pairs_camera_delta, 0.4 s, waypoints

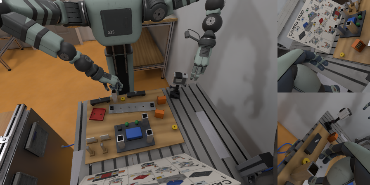R -130 -17 715, 1 67 75, 100 -6 4, 40, tips 13 13 104, 20 66 105, 5 65 105, -8 34 56. L 245 -84 617, 2 66 75, 32 -72 62, 44, tips 12 -11 104, 20 -68 105, 5 -68 105, -8 -34 56. Base. Camera 635, 0 -66 -75

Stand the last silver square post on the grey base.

R: position x=-1 y=+5 z=+8 rotation rx=+0.5 ry=-0.1 rz=+0.1 grip=+1 thumb thumb_x=+0 thumb_y=+0 thumb_z=+0 index index_x=+0 index_y=+0 index_z=+0 middle middle_x=+0 middle_y=+0 middle_z=+0 ring ring_x=+0 ring_y=+0 ring_z=+1 | L: position x=+0 y=+0 z=+0 grip=+1 thumb thumb_x=+0 thumb_y=+0 thumb_z=+0 index index_x=+0 index_y=+0 index_z=+0 middle middle_x=+0 middle_y=+0 middle_z=+0 ring ring_x=+0 ring_y=+0 ring_z=+0 | base forward=+0 left=+0 turn_left=+0.0
